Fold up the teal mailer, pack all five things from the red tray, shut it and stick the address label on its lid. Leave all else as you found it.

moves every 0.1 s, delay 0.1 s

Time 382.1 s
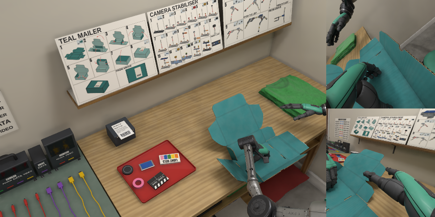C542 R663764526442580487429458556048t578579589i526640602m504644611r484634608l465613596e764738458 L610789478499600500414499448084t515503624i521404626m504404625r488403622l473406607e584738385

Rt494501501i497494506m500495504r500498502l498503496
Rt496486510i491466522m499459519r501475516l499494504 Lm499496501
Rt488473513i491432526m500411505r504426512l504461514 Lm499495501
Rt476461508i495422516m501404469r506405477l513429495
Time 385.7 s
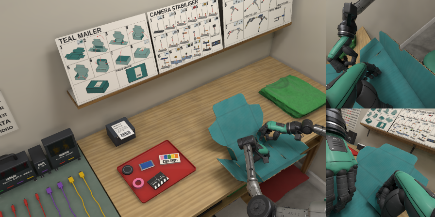C542 R622780511451587501425458551000t522544580i517547624m506544574r490540566l478538560e738749460 L609789477499600500414499448085t515503624i521404626m504403625r488403622l473406607e584738385

R544491515496500504500
R536494516500492502500i500499500e529475511
R527495513506483499500e517479512
R523495509509480498500i500499500
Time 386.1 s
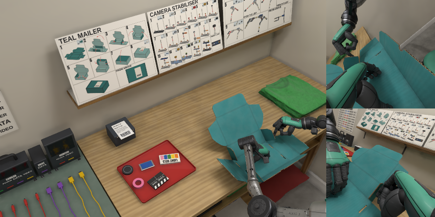C542 R639775515448585497425456550000t522544580i517548624m506544574r490540566l478538560e753742461 L610789477499600500415499448084t515503624i521404626m504404625r488403622l473406607e584738385

R522496504511480498500
R524500496513480500500
R526504489515481501500
R529508484517483502500
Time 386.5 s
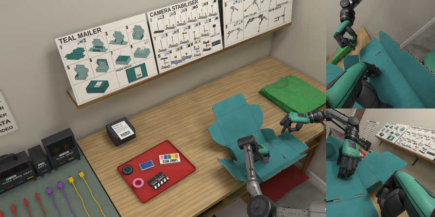C542 R649773516451587496414453518000t522544580i517547624m506544574r490540566l478538560e757739462 L609789477499600500414499448085t515503624i521404626m504403625r488403622l473406607e584738385

R530510480517485502500
R531511476517485504500
R530511471516484506500i500501500
R529511466515484507500
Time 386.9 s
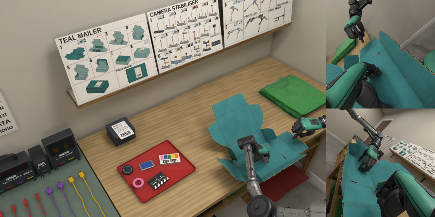C542 R662776508447585507416449485000t522544580i517547624m506544574r490540566l478538560e766739454 L609789477499600500414499448085t515503624i521404626m504403625r488403622l473406607e584738385

R528511463513485507500i500501500e519501469
R524512460509489505500e520497469
R518512460505494502500i500502501 Lm499495500
R510508474
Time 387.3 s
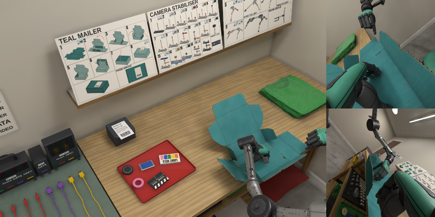C542 R673780492437577511426446459000t521544580i518546624m506544574r490540566l478538560e775740440 L609789477499600500414499448085t515503624i521404626m504403625r488403622l473406607e584738385

R503504491500499500500
hold
hold
R500500501
